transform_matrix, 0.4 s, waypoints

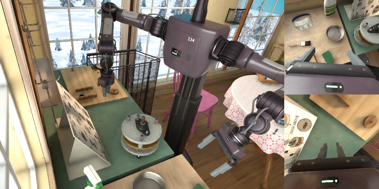R 414 -279 145, 0 0 -100, -94 -33 0, 30. L 492 394 258, 44 -36 -83, -64 -77 0, 110. Base. Camera 1032 480 836, -64 -51 -57, -67 73 11
right matrix: 0.334 -0.943 -0.003 0.414 -0.943 -0.334 0.005 -0.279 -0.006 0.001 -1.000 0.145; gripper: 0.030
left matrix: 0.634 -0.639 0.435 0.492 -0.530 -0.769 -0.358 0.394 0.564 -0.003 -0.826 0.258; gripper: 0.110
base: 0.000 0.000 0.000

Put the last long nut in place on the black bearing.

right matrix: 0.545 -0.839 0.002 0.391 -0.839 -0.545 0.001 -0.423 0.000 -0.002 -1.000 0.115
left matrix: 0.634 -0.639 0.435 0.492 -0.530 -0.769 -0.357 0.393 0.563 -0.005 -0.826 0.259
